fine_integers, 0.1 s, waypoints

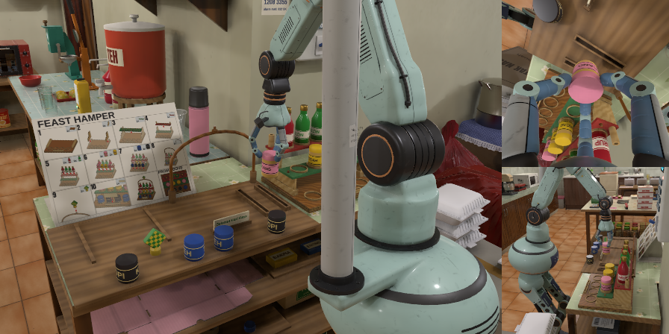R 417 -34 183, 1 0 -100, 100 -3 1, 45, tips 0 -30 147, 27 16 146, -25 15 146. Base. Camera -491 666 634, 75 -52 -40, -56 -83 3
41680,-3438,18289,22498,21885,140,4451,0,-3026,14660,2694,1566,14646,-2537,1475,14649,0,0,0

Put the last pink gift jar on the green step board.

44429,-12957,18709,22512,22034,95,3006,0,-2146,14401,1694,866,14246,-1434,831,14223,14,51,-2
